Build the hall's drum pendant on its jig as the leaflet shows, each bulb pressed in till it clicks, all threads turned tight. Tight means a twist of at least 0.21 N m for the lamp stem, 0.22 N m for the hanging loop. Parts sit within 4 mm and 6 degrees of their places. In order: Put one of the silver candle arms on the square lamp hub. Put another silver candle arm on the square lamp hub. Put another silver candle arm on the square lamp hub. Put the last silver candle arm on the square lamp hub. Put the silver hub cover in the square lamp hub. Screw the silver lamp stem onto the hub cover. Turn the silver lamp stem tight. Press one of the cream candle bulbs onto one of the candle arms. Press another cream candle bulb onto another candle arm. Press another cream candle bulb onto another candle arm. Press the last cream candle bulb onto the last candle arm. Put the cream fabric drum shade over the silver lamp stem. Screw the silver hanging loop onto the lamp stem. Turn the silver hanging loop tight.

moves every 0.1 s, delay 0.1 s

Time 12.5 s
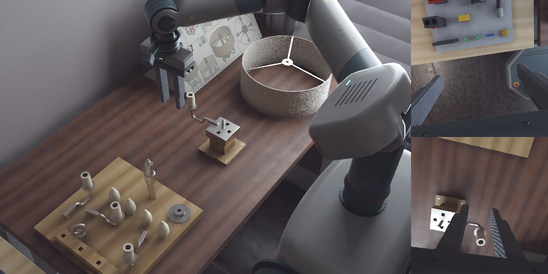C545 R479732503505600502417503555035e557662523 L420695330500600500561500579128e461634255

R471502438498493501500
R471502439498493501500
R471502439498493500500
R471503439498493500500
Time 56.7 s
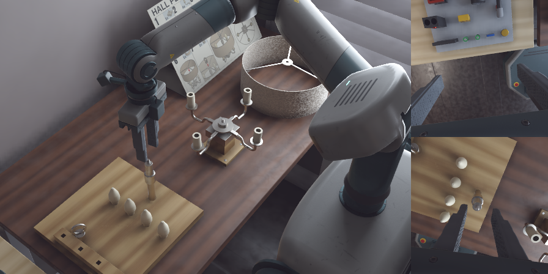C545 R468734467500600500544500590042e540653512 L420695330500600500561500579128e461634255

R501519497
R501534496
R501543498
R501546499
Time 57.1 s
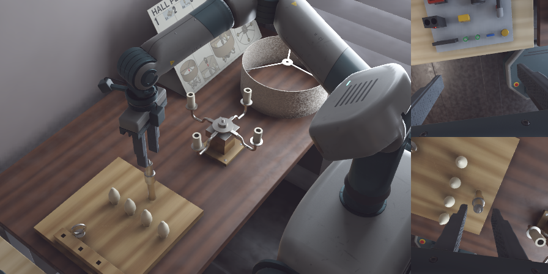C545 R468742466500600500544500590042e538658512 L420695329500600500561500579128e461634255

R502543501
R501534500
R501524500
R501513500
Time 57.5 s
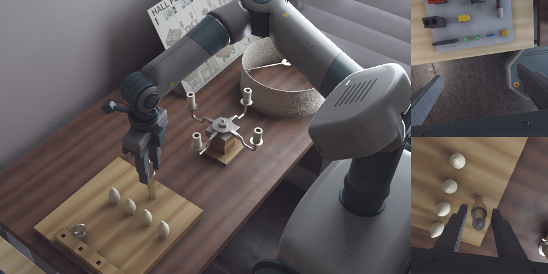C545 R468756466500600500544500590042e536666513 L420694330500600500561500579128e461634255

hold
hold
R502500500500500500460
R501499500500500500460
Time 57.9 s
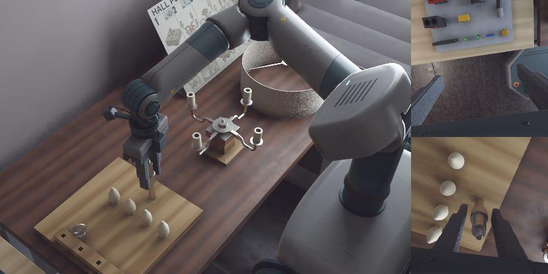C545 R468758466500600500544500590042e536667513 L420695329500600500561500579128e461634255

R501499500500500500469
hold
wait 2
R501488500e501492499
R501475500e503484499
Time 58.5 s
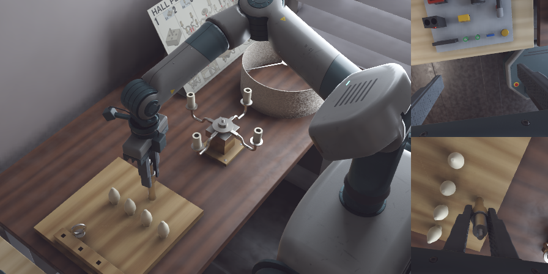C545 R468758466500600500544500590027e536667513 L420695330500600500561500579128e461634255

R501456501e506473498
R503443501500498500500
R508436506500488500500
R514437513500475500500
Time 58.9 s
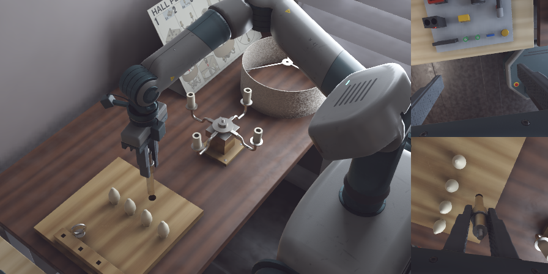C545 R469744467500600500542500591027e539656512 L420695329500600500561500579128e461634255

R522449522500458499500
R528462529500446499500
R531473531500439499500e536501519
R532478532500437500500e537505519
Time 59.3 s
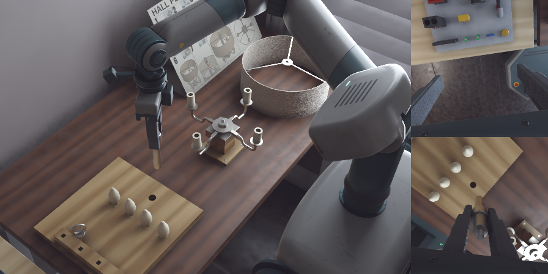C545 R476727474500600500493500600027e551653518 L420694330500600500561500579128e461634255

R532481532500436500500e538506518
R532482532500436499500e536507516
R531482532500437499500e535507514
R531481532500437499500e535507513
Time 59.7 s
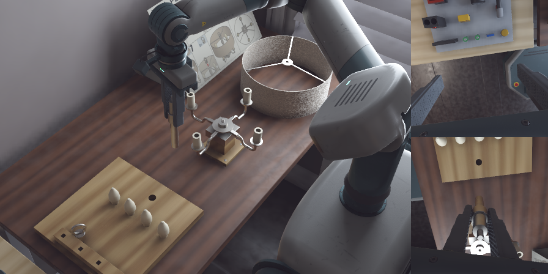C545 R487720485500600500426500567027e565655524 L420694330500600500561500579128e461634255

R531481532500437500500e536508512
R532481532500436500500e534508510
R532482531500437500500e534509509
R531482531501438500500e531507507
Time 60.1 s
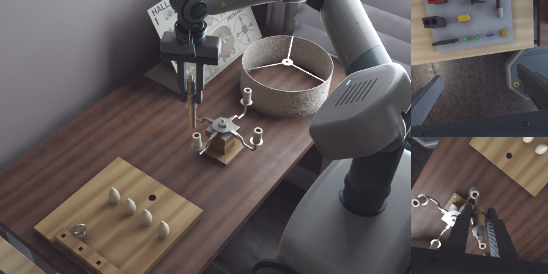C545 R497714496499600500400499498027e578657527 L420695330500600500561500579128e461634255

R530483530501439499500e530507506
R530483530501440499500e528507505
R529488529500441499500e527508504
R528501529500443500500
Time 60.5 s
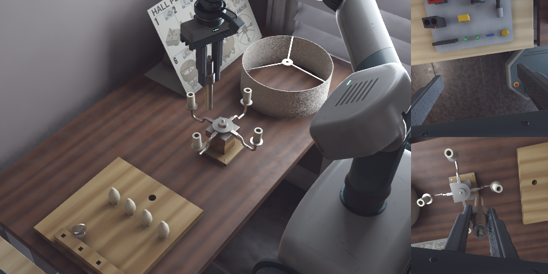C545 R507708506500600500427500432027e589660529 L420694330500600500561500579128e461634255

R525518525500451500500
R517536517501467500500
R509545508501483500500
R503543502
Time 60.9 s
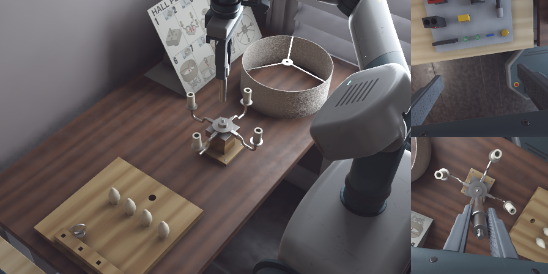C545 R515715514500600500471500404027e597668531 L420694330500600500561500579128e461634255

R501533499500498500500
R501519499
hold
hold
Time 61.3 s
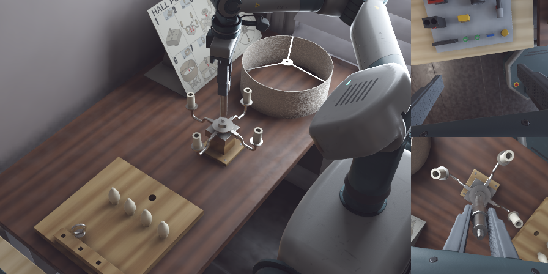C545 R515727514500600500474500403027e597672531 L420694330500600500561500579128e461634255

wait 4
R500499499
hold
hold
R501499499
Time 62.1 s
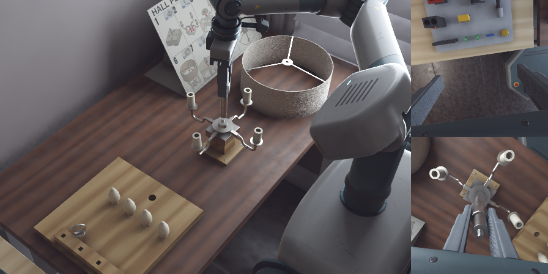C545 R515727514500600500474500403027e597672531 L420694330500600500561500579128e461634255

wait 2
R501504500
R501509500e499501500
R502509500500504499500
R501505500500508500500
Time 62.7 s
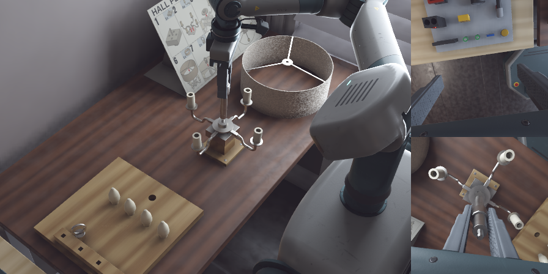C545 R515729514500600500474500403027e597672531 L420694330500600500561500579128e461634255

R501501500500511500500
R501501500500511500500
R501501500500511500500
R501501500500512500500
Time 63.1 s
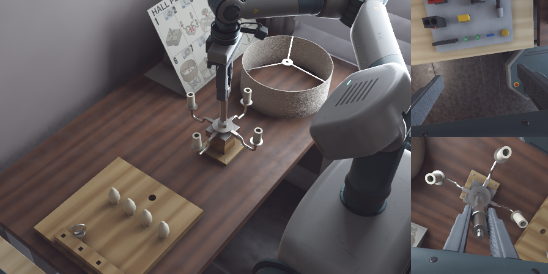C545 R515730514501600500462500407027e597673531 L420694330500600500561500579128e461634255

R501501500500512500500
R501501500500511500500
R501502500500507500500
R502502500500507500500
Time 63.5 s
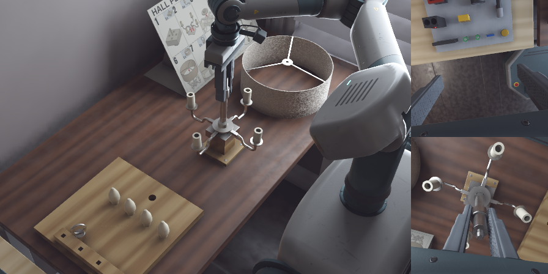C545 R515731514501600499450500413027e597673531 L420694330500600500561500579128e461634255

R502502500500524500500
R502501500500546500500e501498500
R501501500500562499500
R501501500500568499500
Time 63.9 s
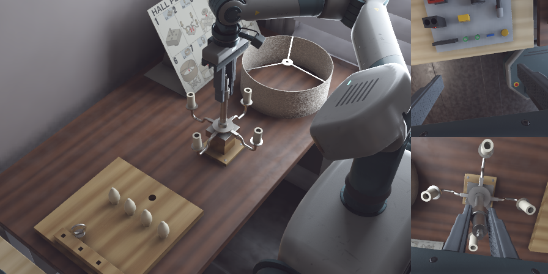C545 R515731514500600499424499435027e598673531 L420694329500600500561500579128e461634255

R501501500500569500500e499495499
R502501500500570500500
R502501500500570500500
R502501500500570500500
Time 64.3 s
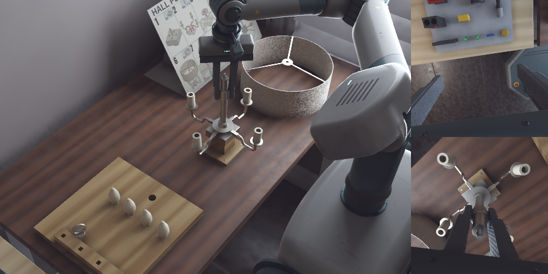C545 R515731514500600499401500513027e599671531 L420695330500600500561500579128e461634255

R502501500500570500500e501497500
R502501500500570500500
R501501500500570500500
R501501500500570500500e501496500
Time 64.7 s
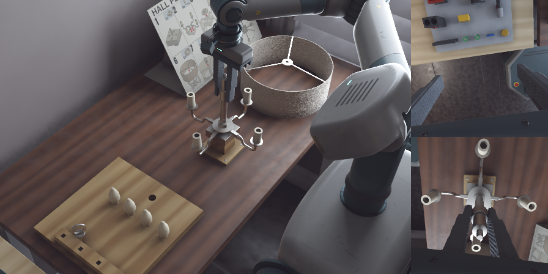C545 R515731514499600500443500582027e599670531 L420694330500600500561500579128e461634255

R501501500500570500500
R501501500500570500500
R501501499500570500500e498495499
R501501499500570500500
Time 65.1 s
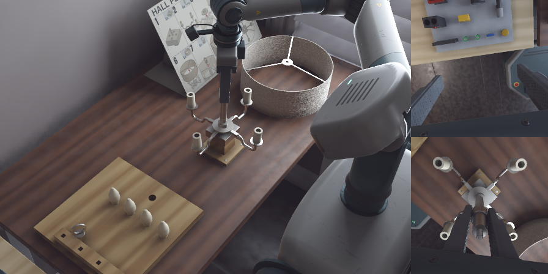C545 R515731514500600500523500597027e599669531 L420694330500600500561500579128e461634255

R501501499500570500500
R501501500500570500500
R501501500500569500500e499497500
R501501500500569500500
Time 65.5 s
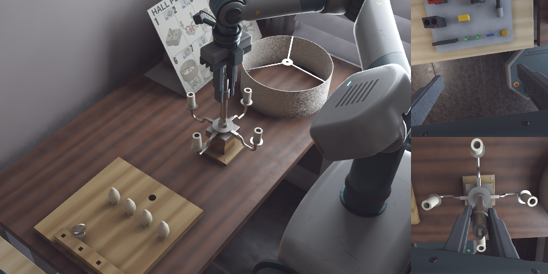C545 R515731514500600501588500548027e599668531 L420694330500600500561500579128e461634255

R501501499500570500500
R501501500500570500500e498494499
R501501500500570500500
R501501500500570500500
